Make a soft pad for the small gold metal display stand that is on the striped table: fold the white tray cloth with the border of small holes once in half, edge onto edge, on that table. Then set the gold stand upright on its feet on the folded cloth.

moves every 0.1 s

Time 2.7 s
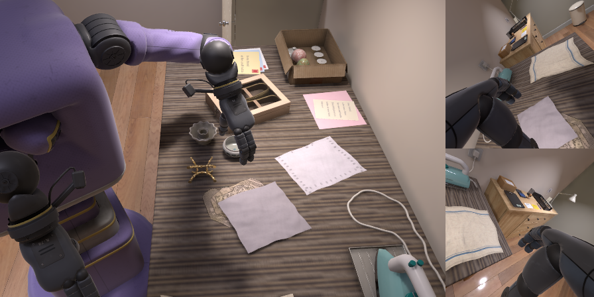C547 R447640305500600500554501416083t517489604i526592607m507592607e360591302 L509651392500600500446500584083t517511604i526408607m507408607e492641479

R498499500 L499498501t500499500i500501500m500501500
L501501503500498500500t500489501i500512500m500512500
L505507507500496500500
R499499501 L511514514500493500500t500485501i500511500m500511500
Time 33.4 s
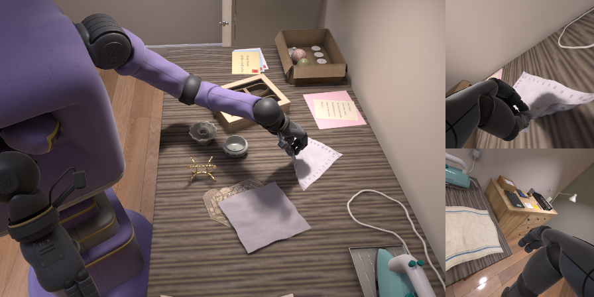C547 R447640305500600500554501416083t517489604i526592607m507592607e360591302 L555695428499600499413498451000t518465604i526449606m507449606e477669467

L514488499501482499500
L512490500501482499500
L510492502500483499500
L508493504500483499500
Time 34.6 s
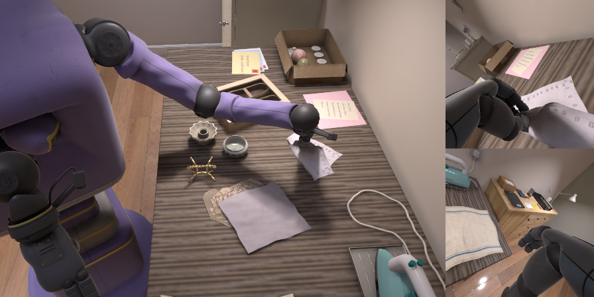C547 R447640305500600500554501416083t517489604i526592607m507592607e360591302 L564693435500600500476500403000t517465604i526450606m507450606e490663446

L500501508500487499500
L499500506500490500500
L499499503500495500500
hold
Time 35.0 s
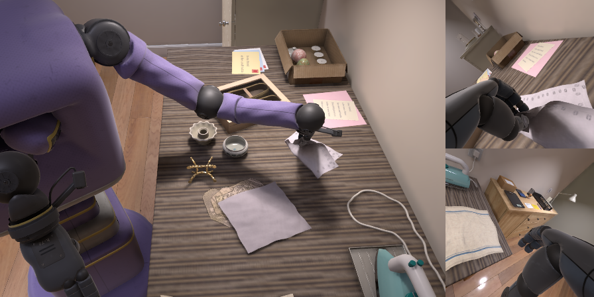C547 R447640305500600501554501416083t517489604i526592607m507592607e360591302 L564693437500600500488500401000t517465604i526450606m507450606e491662443

hold
hold
hold
L499501506500497500500
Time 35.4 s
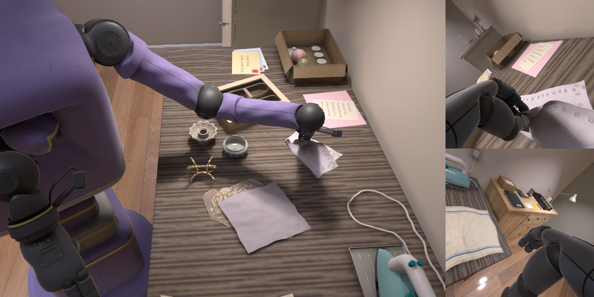C547 R447640305500600501554501416083t517489604i526592607m507592607e360591302 L564694437500600500488500401000t517465604i526450606m507450606e491662443

L500505513500493500500
L500508516500491500500
L499510517500491500500
L498511514500493499500t503477489
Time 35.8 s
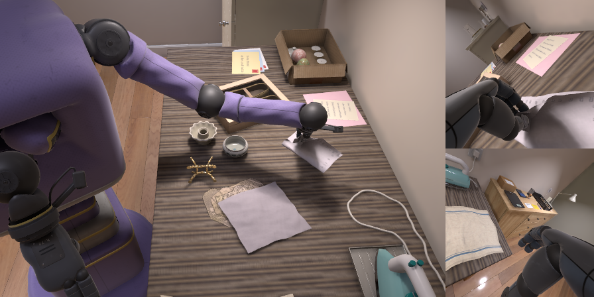C547 R447640305500600501554501416083t517489604i526592607m507592607e360591302 L565698444500600500501500400000t518464604i526450606m507450606e492661444

L498511510500495499500
L497511507500497500500
L497509505500498500500t503477488i500518490
L498504503m500510496
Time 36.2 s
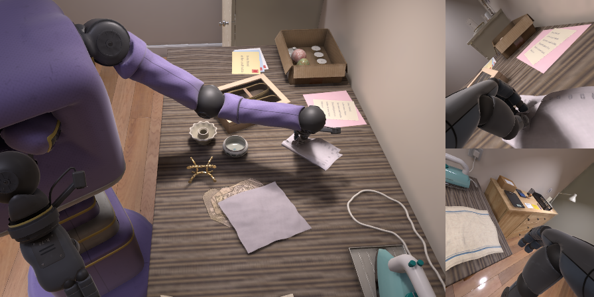C547 R447640305500600501554501416083t517489604i526592607m507592607e360591302 L564703447500600500505500400000t518464604i526450606m507450606e492662444

hold
hold
hold
L499498502t502480490i500517492m500509497
L498498503t501491496i500508496m500504498
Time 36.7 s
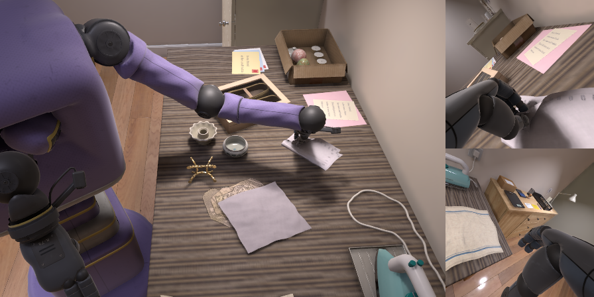C547 R447640305500600501554501416083t517489604i526592607m507592607e360591302 L565703447500600500505500400000t518464604i526450606m507450606e492662444

L498498504t499505501i500499500m500498500
L498497504t499511502i500494501m500494501
L499497504t499514502i500491501m500491501
L498498503i500493500m500493500
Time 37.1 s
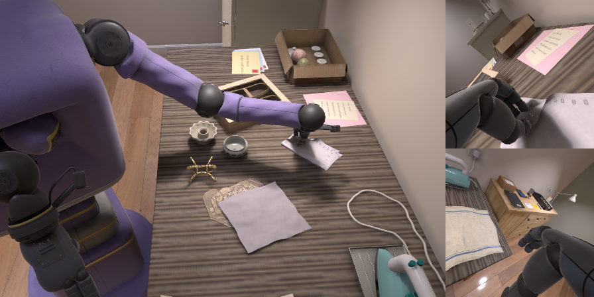C547 R447640305500600501554501416083t517489604i526592607m507592607e360591302 L565703449500600500505500400015t517475606i526444607m507444607e491662445

L498498503t500508500i500494500m500494500
L498497504
L499497504t500505500i500495500m500495500
L498498503t500504500i500496500m500496500
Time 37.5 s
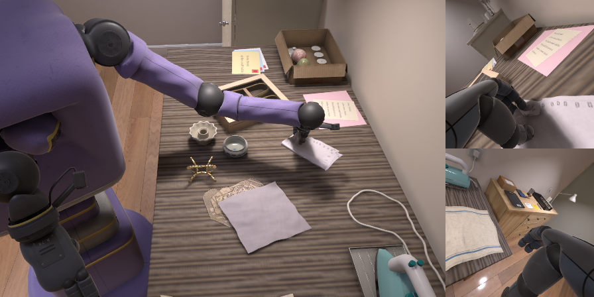C547 R447640305500600500554501416083t517489604i526592607m507592607e360591302 L565703450500600500505500400027t517481606i526438607m507438607e491662446

L498498503t500506500i500494500m500494500
L498497504
L499497504t500506500i500494500m500494500
L499497504
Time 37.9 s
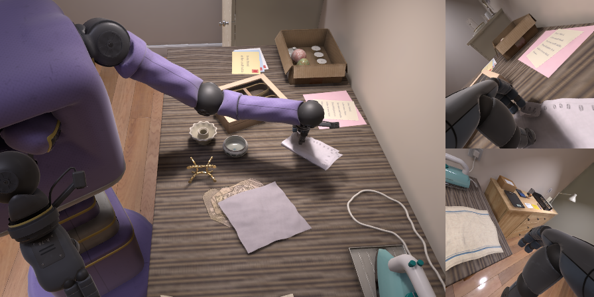C547 R447640305500600500554501416083t517489604i526592607m507592607e360591302 L564702452500600500505500400039t516487606i526432607m507432607e491662447

L498497504t500506500i500494500m500494500
L498497504i500496500m500496500
hold
hold
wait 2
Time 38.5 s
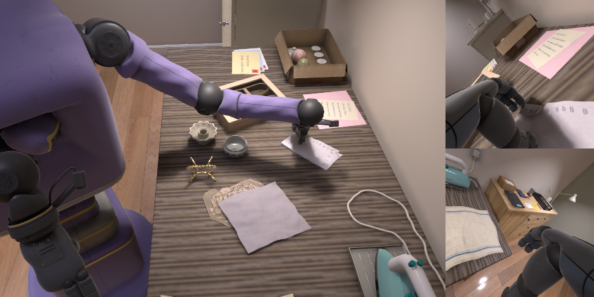C547 R447640305500600501554501416083t517489604i526592607m507592607e360591302 L564702453500600500505500400049t516492606i526428607m507428607e491662448

hold
L499498505t500499500i500501500m500501500
L499498511t500498500
L499498514t501494500i500503500m500502500
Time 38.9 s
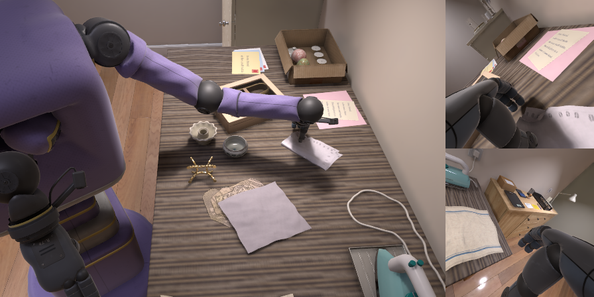C547 R447640305500600501554501416083t517489604i526592607m507592607e360591302 L564702456500600500505500400047t516491606i526428607m507428607e491662449

L499499514t500498500m500503500
L499500514t501493499i500505499
L499500513t500499500i500503500m500503500
L499501512t500494499i500505499
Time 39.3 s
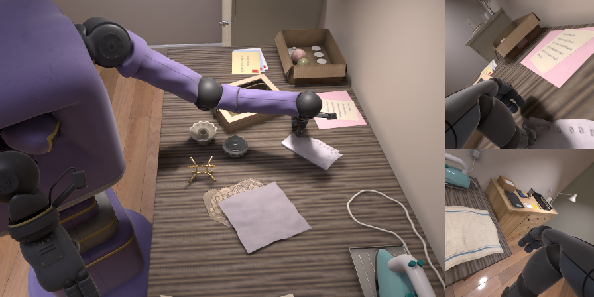C547 R447640305500600501554501416083t517489604i526592607m507592607e360591302 L565703462500600500505500400038t517486605i526432606m507432606e490662452

L499503511t500501500i500501500m500500501
L499504510t500495500i500504500m500502500
L498504508t500502501i500501500m500501500
L499501505
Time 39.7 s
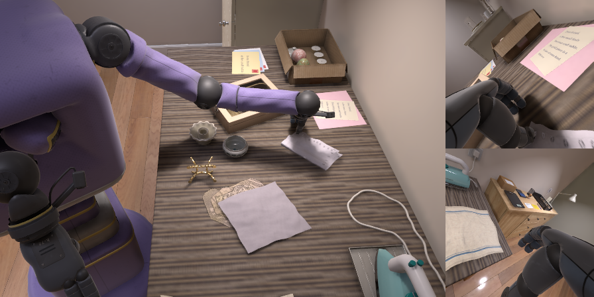C547 R447640305500600501554501416083t517489604i526592607m507592607e360591302 L565705465500600500505500400034t517483605i526434607m507434607e490662454

L499499502
Lt500501500
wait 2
L498499500
L498500500
L499501500
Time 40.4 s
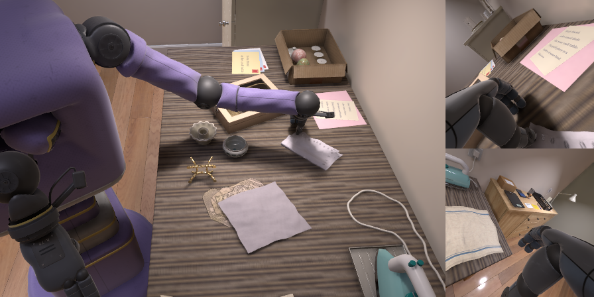C547 R447640305500600501554501416083t517489604i526592607m507592607e360591302 L565705465500600500505500400036t517486606i526434606m507434606e490662454

L499501500
L498500500
hold
hold
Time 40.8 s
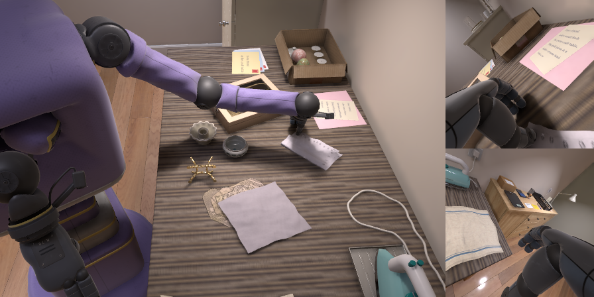C547 R447640305500600501554501416083t517489604i526592607m507592607e360591302 L565706465500600500505500400036t517486606i526434606m507434606e490662454

L499490500
L499481500
L499473501
L499470501
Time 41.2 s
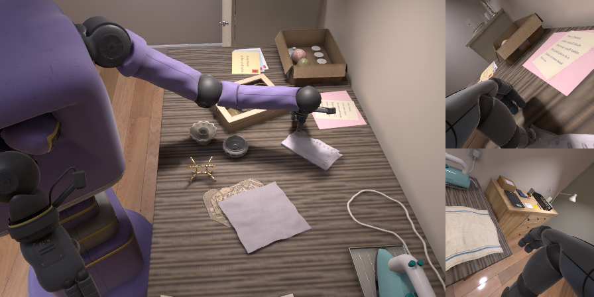C547 R447640305500600501554501416083t517489604i526592607m507592607e360591302 L565700465500600500505500400036t517486606i526434606m507434606e490661455

L499473500
L499480500
L498488500
hold
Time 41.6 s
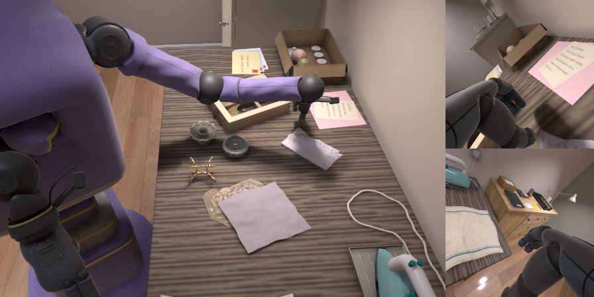C547 R447640305500600500554501416083t517489604i526592607m507592607e360591302 L565691465500600500505500400036t517486606i526434606m507434606e491659456

hold
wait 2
L499498500
R498493501e501497502 L499493500e501495494
R498484501e500489504 L499484501e500489490
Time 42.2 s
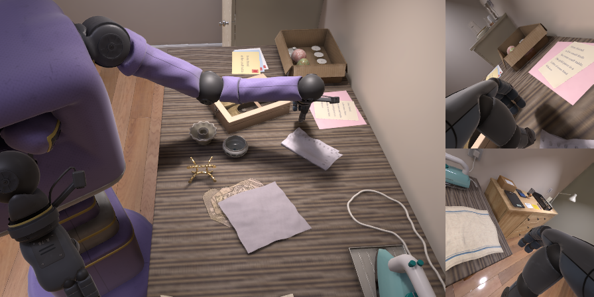C547 R447640305499600501554501416083t517489604i526592607m507592607e360590302 L565690465500600500505500400036t517486606i526434606m507434606e491659456

R498476501e499482506 L498477501e500483488
R498473501e499479506 L498473501e500479488
R498474501e499479506 L499474500e501477489
R499477500e500481506 L499476499e501477491
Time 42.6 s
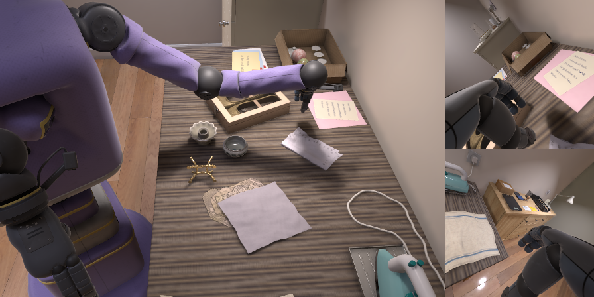C547 R447630305500600500554501416083t517489604i526592607m507592607e359581305 L565681466500600500505500400036t517486606i526434606m507434606e491650452

R499479499e500482505 L498478500e500478491
R499482500e500483505 L498481500e499478490
R499489500e501487504 L499487500e499481490
Le500491492
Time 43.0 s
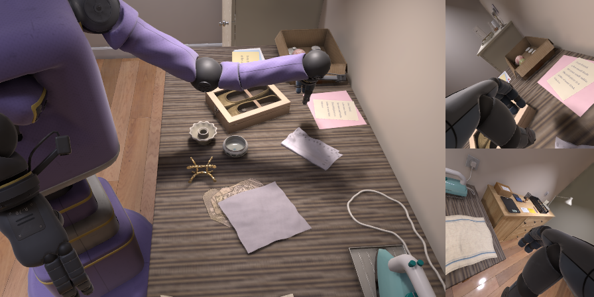C547 R447622305500600501554501416083t517489604i526592607m507592607e359573307 L565673465500600500505500400036t517486606i526434606m507434606e490641448

hold
hold
hold
hold
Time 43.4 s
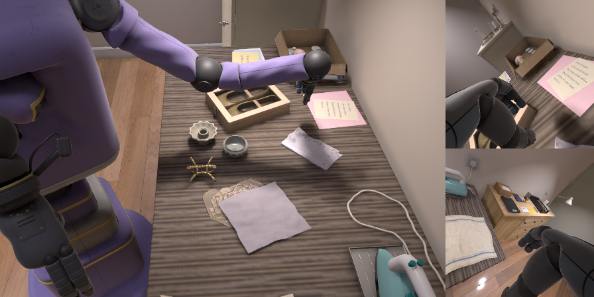C547 R447622305500600501554501416083t517489604i526592607m507592607e359573307 L565673465500600500505500400036t517486606i526434606m507434606e490641447

hold
L498498500
hold
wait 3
L495499498499502499500
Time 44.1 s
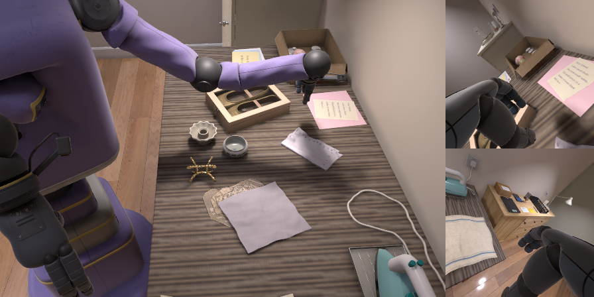C547 R447622305500600501554501416083t517489604i526592607m507592607e359573307 L565673465500600500505500400036t517486606i526434606m507434606e490641447

L490499496498505498500
L483500494497508496500
L478500492495510495500
L474500490494512494500
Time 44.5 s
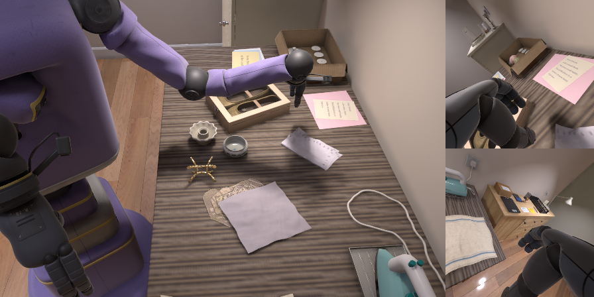C547 R447622305500600501554501416083t517489604i526592607m507592607e359573307 L558673462506600494492494401036t517486606i526434606m507434606e482650449

L471501489494514494500
L470501489494515494500
L471501489494514493500
L472501488494514493500
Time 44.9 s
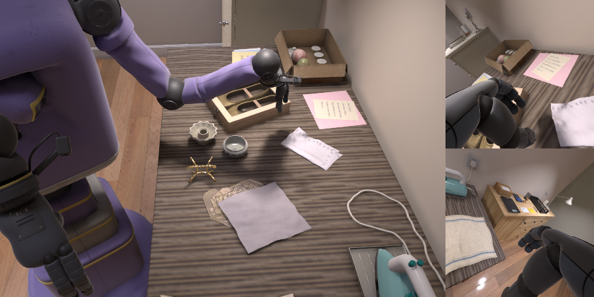C547 R447622305500600501554501416083t517489604i526592607m507592607e359573307 L547674457513598484472488405036t517486606i526434606m507434606e465661452

L472501488494514493500
L472501489494514493500e463512508
L471501489494515494500
L471501489493515494500
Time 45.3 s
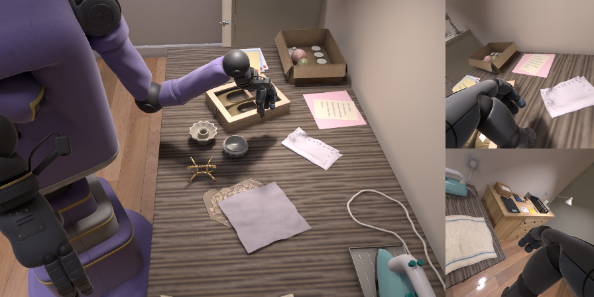C547 R447622305500600501554501416083t517489604i526592607m507592607e359573307 L533675451518594470448484416036t517486606i526434606m507434606e448667455

L472502489493514493500
L472502489494514493500e461502519
L472503489494514493500t500501500i500499500m500499500e462495534
L472504489493514494500e462490539
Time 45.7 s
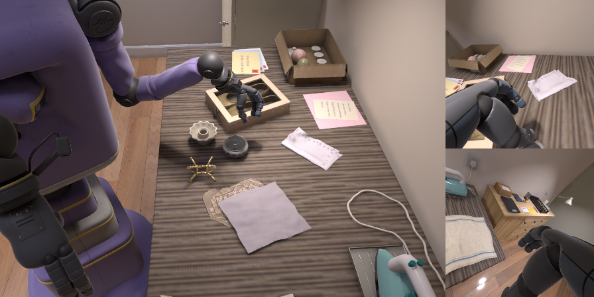C547 R447622305500600501554501416083t517489604i526592607m507592607e359573307 L522677446520588458429483431037t517486606i526434606m507434606e431668464

L472504489493515494500t500504500i500495500m500495500e462485539
L472505489494515493500t500504500i500496500m500496500e464480539
L472506489494514493500t500505500i500495500m500495500e466475539
L472506489493514493500t500506500i500495500m500495500e471471538
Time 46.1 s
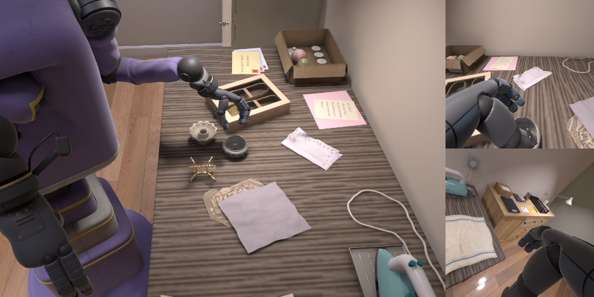C547 R447622305500600501554501416083t517489604i526592607m507592607e359573307 L510680440518582446414486450046t517490606i526429606m507429606e415659481

L472507489493514493500t500505500i500495500m500495500e476469536
L473508490493515493500t500507500i500493500m500493500e483467535
L473508489494515493500e487469529
L473509489494514493500t500508500i500492500m500492500
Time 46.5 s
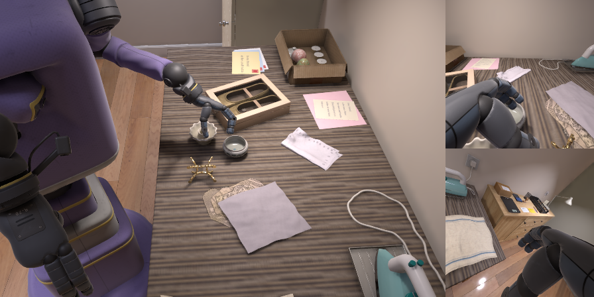C547 R447622305500600501554501416083t517489604i526592607m507592607e359573307 L499683435514576436405491469058t517496606i526422607m507422607e406645496

L473509489494514493500i500495500m500495500
L475508490494513494500t500508500i500493500m500493500
L479507491495512495500i500494500m500494500
L485504493496509496500t500504500
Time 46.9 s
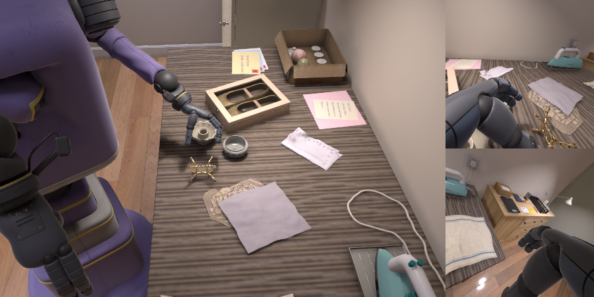C547 R447622305500600501554501416083t517489604i526592607m507592607e359573307 L488688430506569427400498490076t517506606i526414607m507414607e404637503

L489502496497506497500
hold
L498499500
L499499500
hold
